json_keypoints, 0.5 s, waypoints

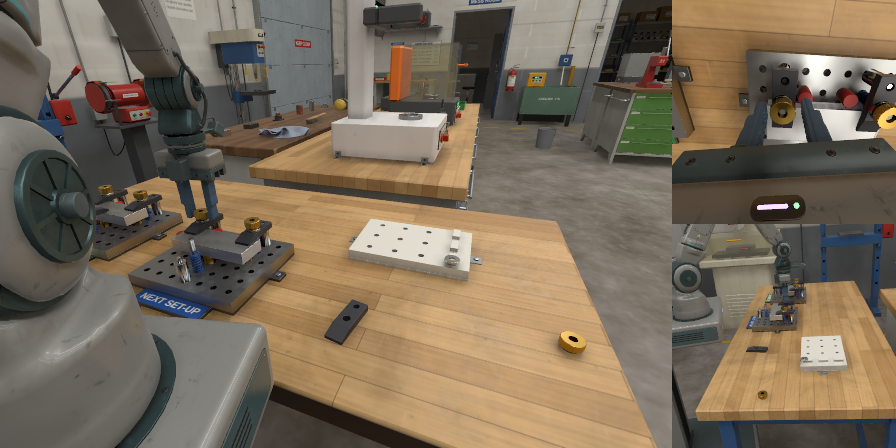R 472 107 92, 1 0 -100, -11 -99 0, 38. Base. Camera -71 -238 342, 89 13 -44, 13 -99 -3
{"arm": {"points": [471.3, 106.9, 212.1, 475.3, 136.0, 92.2, 468.7, 78.1, 92.1]}, "base": [0.0, 0.0, 0.000]}

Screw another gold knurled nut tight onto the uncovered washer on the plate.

{"arm": {"points": [471.4, 107.6, 212.1, 447.8, 123.4, 91.9, 496.7, 91.8, 92.3]}, "base": [0.1, 0.0, 0.000]}
